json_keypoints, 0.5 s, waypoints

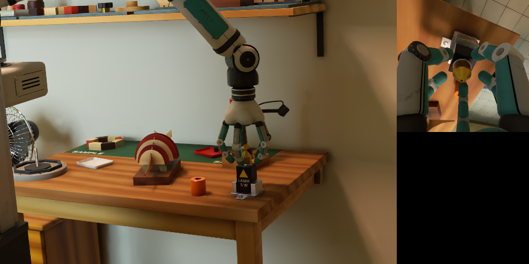R 407 -511 98, 0 0 -100, -72 70 0, 55, tips 0 -36 146, 33 -12 146, 21 27 146, -21 30 146, -34 -11 146. Base. Camera -1181 -877 510, 94 29 -20, 28 -96 -6
{"arm": {"points": [407.0, -511.6, 218.0, 434.3, -537.4, 98.0, 380.5, -484.9, 98.1], "thumb": [0.0, -36.2, 146.3], "index": [33.1, -11.6, 146.0], "middle": [21.1, 27.3, 146.4], "ring": [-20.5, 29.8, 146.2], "little": [-34.1, -10.6, 146.2]}, "base": [0.0, 0.0, 0.000]}

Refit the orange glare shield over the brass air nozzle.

{"arm": {"points": [406.9, -508.5, 244.2, 435.6, -535.4, 124.3, 379.1, -481.6, 124.1], "thumb": [0.0, -37.5, 146.3], "index": [35.5, -12.3, 145.7], "middle": [22.3, 29.1, 146.3], "ring": [-21.4, 29.7, 146.1], "little": [-35.9, -11.5, 145.9]}, "base": [0.0, 0.1, 0.000]}
